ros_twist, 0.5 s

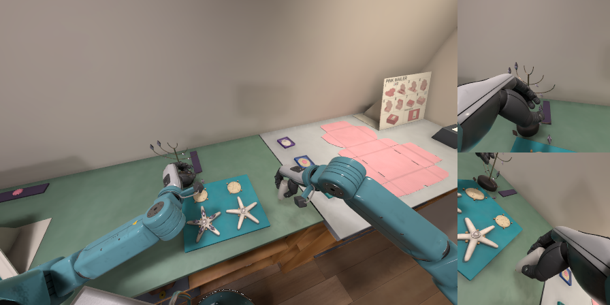R 473 -120 115, 0 0 -100, 87 49 0, 21, tips 16 28 124, 22 64 126, 4 63 125. L 470 211 143, 73 -23 -65, -50 -82 -28, 18, tips 15 -30 124, 21 -63 126, 4 -63 126. Base. Head 10 44. Camera 155 14 571, 71 13 -70, 18 -98 0

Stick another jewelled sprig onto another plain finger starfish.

right_twist: {linear: {x: -0.085, y: 0.120, z: 0.016}, angular: {x: 0.10, y: 0.00, z: 0.00}}
right_gripper: {position: 0.006}
right_thumb: {thumb_x: 0.000, thumb_y: 0.000, thumb_z: 0.000}
right_index: {index_x: 0.000, index_y: 0.000, index_z: 0.000}
right_middle: {middle_x: 0.000, middle_y: 0.000, middle_z: 0.000}
left_twist: {linear: {x: -0.007, y: 0.184, z: 0.061}, angular: {x: -0.53, y: -0.79, z: 0.75}}
left_gripper: {position: 0.018}
left_thumb: {thumb_x: 0.000, thumb_y: 0.000, thumb_z: 0.000}
left_index: {index_x: 0.000, index_y: 0.000, index_z: 0.000}
left_middle: {middle_x: 0.000, middle_y: 0.000, middle_z: 0.000}
cmd_vel: {linear: {x: 0.000, y: 0.000}, angular: {z: 0.000}}
head: {pan: 0.00, tilt: 0.00}
